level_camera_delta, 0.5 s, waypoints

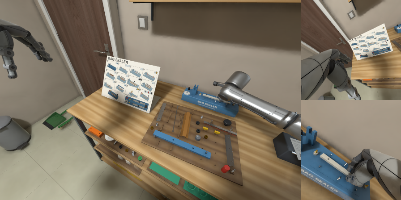R 461 493 591, 3 100 3, 51 -4 86, 9, tips 16 37 134, 25 62 135, 7 62 135, -11 47 60. L -373 156 356, 0 100 0, -6 0 -100, 104, tips 9 10 133, 25 -112 135, 6 -113 135, -11 -113 131. Base. Camera 570, 0 65 76, 100 0 0

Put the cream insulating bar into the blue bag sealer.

R500493501500500501491t496516495i498493498m499493496r500500500 L500500500500500500500 B500499500
